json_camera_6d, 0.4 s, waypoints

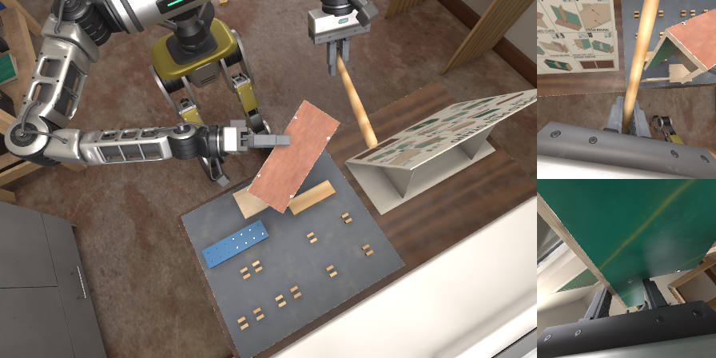R 32 -80 587, 100 -1 2, -2 -4 100, 47. L 151 -244 608, 16 63 76, -97 24 1, 12. Base. Camera 806, -6 -34 -94
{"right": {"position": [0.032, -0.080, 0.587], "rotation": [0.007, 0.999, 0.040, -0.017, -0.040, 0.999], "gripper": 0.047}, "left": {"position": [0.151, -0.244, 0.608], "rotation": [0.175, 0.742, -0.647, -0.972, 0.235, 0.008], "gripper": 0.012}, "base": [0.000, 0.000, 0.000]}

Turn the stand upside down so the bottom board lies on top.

{"right": {"position": [-0.019, -0.075, 0.587], "rotation": [-0.353, 0.914, -0.198, 0.133, 0.259, 0.957], "gripper": 0.007}, "left": {"position": [0.151, -0.245, 0.607], "rotation": [0.174, 0.741, -0.648, -0.972, 0.235, 0.008], "gripper": 0.000}, "base": [0.000, 0.000, 0.000]}
